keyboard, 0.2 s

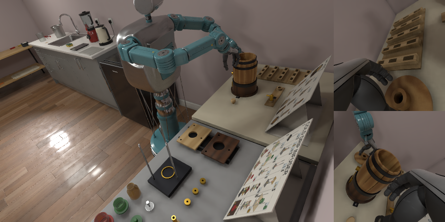R 257 542 1038, 0 100 0, 86 0 52, 42, tips 15 18 124, 24 75 125, 7 75 125. L 450 754 1374, 0 100 0, -100 0 -7, 70, tips 15 -4 125, 24 -89 126, 7 -89 125. Base. Camera 1575, -13 60 79, 98 21 0

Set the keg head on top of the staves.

L> d1 f1
